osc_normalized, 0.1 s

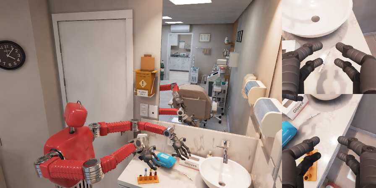R 600 171 257, 55 39 -74, 48 -87 -10, 34, tips 18 -25 147, 18 25 147, -18 25 146, -18 -25 147. L 771 421 197, 69 -15 -70, -20 -98 1, 24, tips 19 20 146, 18 -20 146, -18 -20 146, -18 19 146. Camera 914 -880 1099, -37 88 -29, 92 38 1

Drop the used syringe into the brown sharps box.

[0.000, 0.000, 0.000, 0.000, 0.000, 0.000, 0.46, 0.000, 0.000, 0.000, 0.000, 0.000, 0.000, 0.000, 0.000, 0.000, 0.000, 0.000, 0.000, 0.012, 0.021, -0.126, 0.006, 0.004, -0.023, 0.62, 0.000, 0.000, 0.000, 0.000, 0.000, 0.000, 0.000, 0.000, 0.000, 0.000, 0.000, 0.000]
